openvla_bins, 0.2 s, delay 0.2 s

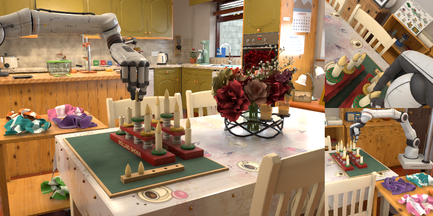R -92 -47 1109, 3 99 15, 69 9 -72, 1, tips 19 51 176, 24 82 179, 9 63 100, -14 58 88, -30 58 80. Camera 1136, -1 -98 -18

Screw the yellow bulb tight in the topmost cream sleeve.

128 128 128 128 128 128 15 126 119 130 127 136 130 128 128 128 128 128 128 128 128 128
